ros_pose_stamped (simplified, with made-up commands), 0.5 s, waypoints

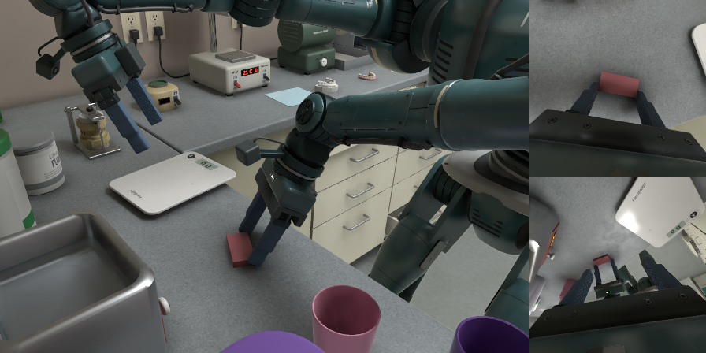R 574 -217 171, -36 20 -91, -50 -87 0, 92. L 481 -78 19, 46 -16 -87, -32 -95 0, 65. Camera 734 368 410, -46 -74 -48, -85 53 -1
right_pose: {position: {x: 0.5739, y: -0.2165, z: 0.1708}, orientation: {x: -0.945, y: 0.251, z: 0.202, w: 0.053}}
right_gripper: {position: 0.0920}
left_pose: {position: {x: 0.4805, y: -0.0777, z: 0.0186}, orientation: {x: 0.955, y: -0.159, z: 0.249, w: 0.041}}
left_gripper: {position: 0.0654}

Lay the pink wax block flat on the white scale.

right_pose: {position: {x: 0.5776, y: -0.2125, z: 0.1746}, orientation: {x: -0.947, y: 0.247, z: 0.199, w: 0.051}}
left_pose: {position: {x: 0.4896, y: -0.0931, z: 0.0546}, orientation: {x: 0.952, y: -0.176, z: 0.248, w: 0.046}}
left_gripper: {position: 0.0556}
